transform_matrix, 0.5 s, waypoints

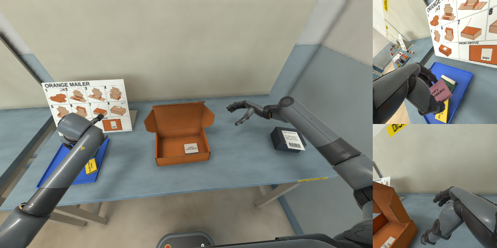R 613 -281 1017, -3 79 -61, 99 12 12, 83, tips 17 -3 124, 28 96 125, 6 97 125, -17 96 121. L 506 422 974, 0 1 -100, -40 -92 -1, 45, tips 17 -13 124, 26 -75 125, 6 -75 124, -15 -74 121. Base. Camera 129 -6 1495, 68 -5 -73, -7 -100 0
right matrix: -0.169 0.985 -0.026 0.613 0.599 0.123 0.791 -0.281 0.783 0.119 -0.611 1.017; gripper: 0.083; thumb: 0.017 -0.003 0.124; index: 0.028 0.096 0.125; middle: 0.006 0.097 0.125; ring: -0.017 0.096 0.121
left matrix: 0.915 -0.403 -0.002 0.506 -0.403 -0.915 0.010 0.422 -0.006 -0.008 -1.000 0.974; gripper: 0.045; thumb: 0.017 -0.013 0.124; index: 0.026 -0.075 0.125; middle: 0.006 -0.075 0.124; ring: -0.015 -0.074 0.121
base: 0.000 0.000 0.000

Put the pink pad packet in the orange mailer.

right matrix: -0.170 0.985 -0.025 0.614 0.599 0.124 0.791 -0.281 0.783 0.119 -0.611 1.017; ring: -0.017 0.097 0.121
left matrix: 0.735 -0.678 0.002 0.528 -0.678 -0.735 0.002 0.309 0.000 -0.002 -1.000 0.981; gripper: 0.031; thumb: 0.018 -0.030 0.122; index: 0.025 -0.067 0.124; middle: 0.006 -0.070 0.123; ring: -0.015 -0.072 0.121
